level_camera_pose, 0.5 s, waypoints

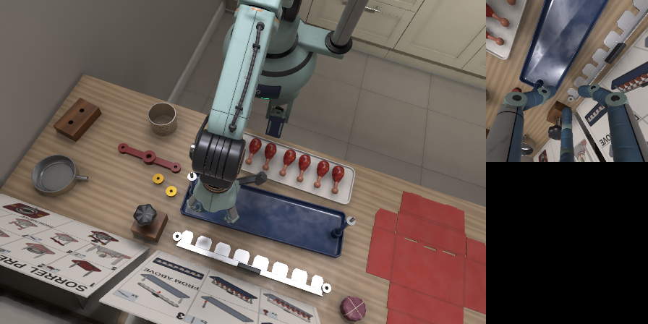R 3 752 268, -1 100 2, -28 1 -96, 40, tips 0 -28 147, 24 14 146, -24 14 147. Base. Camera 910, 8 89 45, 100 -9 0
R501688317499600502472501404040t500500500i500500500m500500500 B500500500

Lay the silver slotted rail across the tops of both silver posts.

R522713287500600500469501405039
